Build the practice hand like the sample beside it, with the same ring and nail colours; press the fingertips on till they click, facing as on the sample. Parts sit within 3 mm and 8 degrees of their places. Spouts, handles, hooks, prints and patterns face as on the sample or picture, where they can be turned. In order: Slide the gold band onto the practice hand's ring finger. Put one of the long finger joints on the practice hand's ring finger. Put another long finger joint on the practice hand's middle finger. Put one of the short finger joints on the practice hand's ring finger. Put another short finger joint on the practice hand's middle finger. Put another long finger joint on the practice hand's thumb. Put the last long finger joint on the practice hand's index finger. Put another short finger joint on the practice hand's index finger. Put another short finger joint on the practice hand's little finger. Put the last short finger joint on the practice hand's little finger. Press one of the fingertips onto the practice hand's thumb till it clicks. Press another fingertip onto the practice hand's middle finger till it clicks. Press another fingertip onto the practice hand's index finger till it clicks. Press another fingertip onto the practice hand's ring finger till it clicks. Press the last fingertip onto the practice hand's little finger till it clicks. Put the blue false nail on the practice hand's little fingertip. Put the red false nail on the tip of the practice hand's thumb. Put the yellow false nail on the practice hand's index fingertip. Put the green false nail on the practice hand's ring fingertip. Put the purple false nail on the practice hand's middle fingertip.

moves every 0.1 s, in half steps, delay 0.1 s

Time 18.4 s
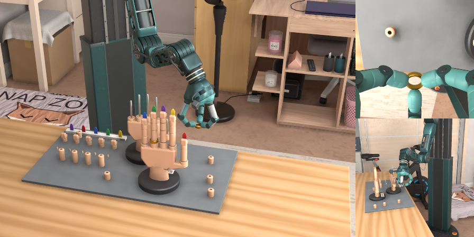C528 R516702622501600500423501564018t500482636i516509636m486508636e481667692

R444410519502504502500
R436416513502504502500
R426426503502504502500
R414440491502504502500
R406454481502504502500
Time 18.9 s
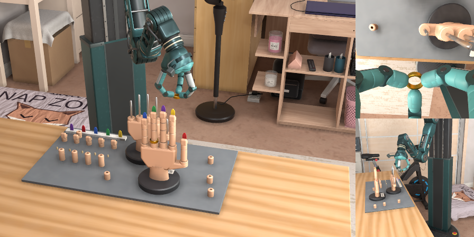C528 R499679625501600499425501566018t500482636i516509636m486508636e477666688

R404472473502506502500
R414484471
R440492477500502502500
R466496486500502502500
R486500494
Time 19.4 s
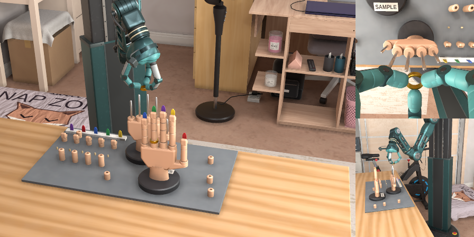C528 R475671619501600500428500569018t500482636i516509636m486508636e467663679

hold
R504502500
hold
hold
hold
hold
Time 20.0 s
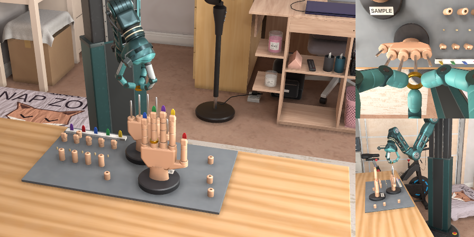C528 R472670618500600500428500570018t500482636i516509636m486508636e466662678

hold
R508502502
hold
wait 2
R504518504
R502534506t500501499
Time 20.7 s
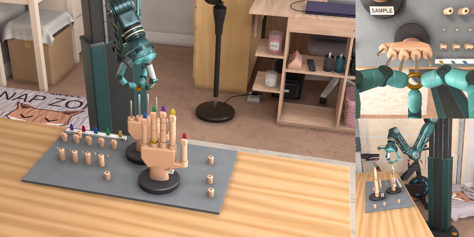C528 R473670618500600500428500570018t500482636i516509636m486508636e466662678

R502544504i498498498m502498498
R502550504t500501500
R504560502i498499499
R504566500
R504560500m501499499
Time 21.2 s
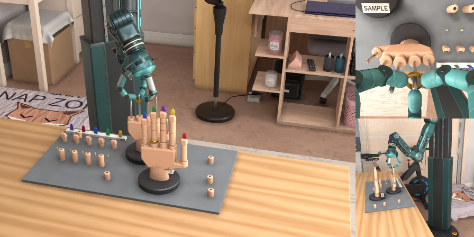C528 R472682619500600500428500570018t500482636i516509636m486508636e466666686

R504546502m501499499
R506532502m501499499
R506522502i499499499
R504512500t500501500i499500500m500499500
R504504500t500499500i501500500m499500500
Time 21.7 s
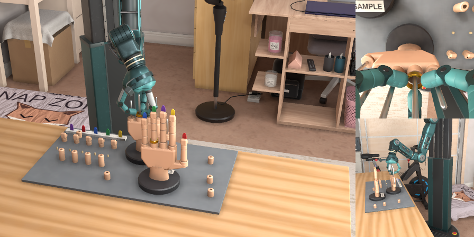C528 R472693619500600500428500570018t500482636i516509636m486508636e466669692

Rt500498500i501501500m499501500
Rt500497500i502501500m498501500
Rt500497500i503502500m496503500
hold
hold
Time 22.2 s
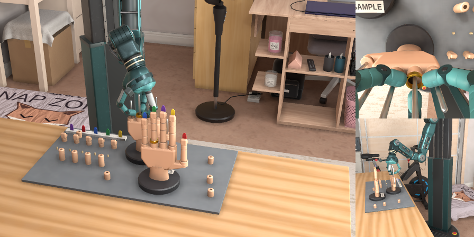C528 R472693619500600500428500570023t500479636i517510636m484509636e466669692

Ri501501501m498501501
hold
hold
R504494500
R504482502
R504464502
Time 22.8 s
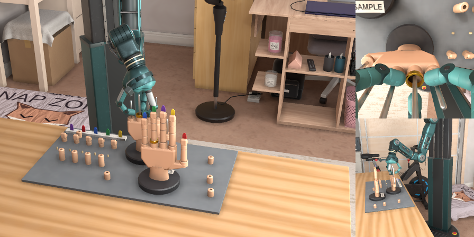C528 R472692619500600500428500570028t500478636i519511637m481511637e466669692

R506450500
R506442500
R506444500
R504458500
R504474500
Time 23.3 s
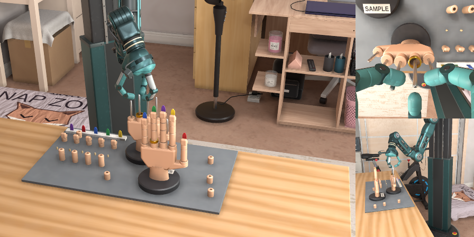C528 R472678619500600500428500570028t500478636i519511637m481511637e466665684

R504488500
hold
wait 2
Rt500497502i502501502m498501502
Rt500485511i513508511m487508511
Rt500463518i533519518m467519518
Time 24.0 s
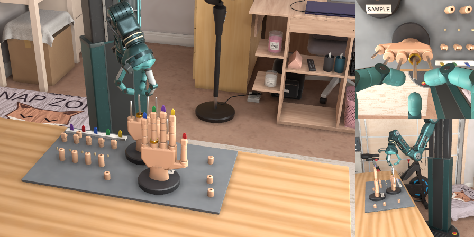C528 R472675619500600500428500570029t500477637i520511637m480511637e466664682

Rt500450514i546526513m454526513
Rt500456504i540523504m460523504
Rt500473498
hold
hold
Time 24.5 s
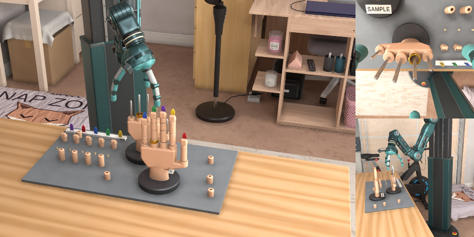C528 R472675619500600500428500570145t500419653i570540653m430540653e466664682

hold
R502498500t500511500i496497500m505497500
R500492498t500514500i491495500m509495500
R498488496i490494500m510494500
R498488496t500507499i491495499m509495499
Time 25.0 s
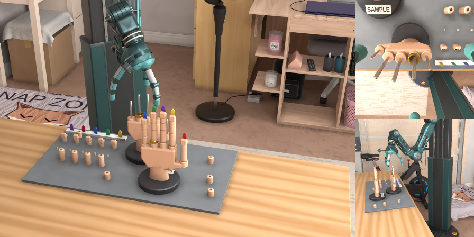C528 R472674619500600500428500570137t500425653i568539653m433539653e466664681

R498490496t500505500i491495500m509495500
R496494494t500504500i491495500m510494500
R490500492500498500500t500505500i490494500m510494500
R484504490t500506500i490494500m510494500
R480506488500498502500t500508500i490494500m510494500
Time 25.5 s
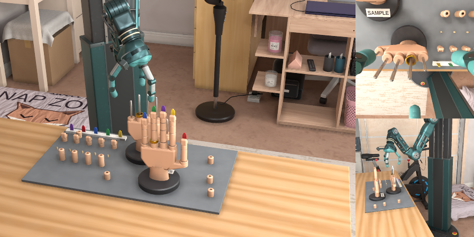C528 R469672617500600500428500569108t500435653i553531653m448530653e464662678

R482508486t500508500i490494500m510494500
R482512486500498500500t500508500i490494500m510494500
R482518488500496500500t500508500i490494500m510494500
R482524488t500508500i489494500m510494500
R482528488t500510500i489494500m511494500
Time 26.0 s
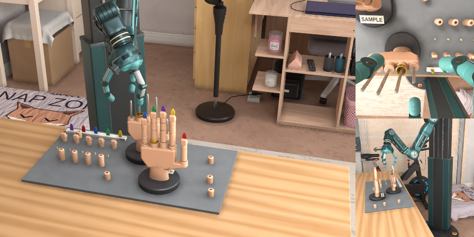C528 R463674613500600500426500568077t500447653i538522653m463522653e461661677

R482532488500498500500t500512500i489494500m511494500
R482532488t500512500i489494500m511494500
R484532488500498502500t500512500i495497500m505497500
R486532488500498502500t500512500i495497500m505497500
R486534490t500512500i496498500
